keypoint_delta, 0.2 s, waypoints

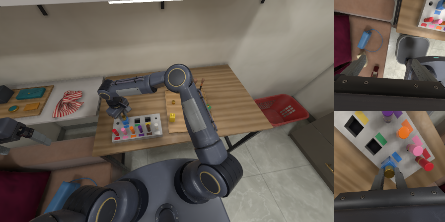R -251 611 375, 0 100 0, -47 0 -89, 24. L -443 383 127, 0 100 0, 97 0 24, 110. Camera 705, 0 83 56, 100 0 0

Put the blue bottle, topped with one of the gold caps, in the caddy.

R501503501489501478511501520 L500500500500501500500500500
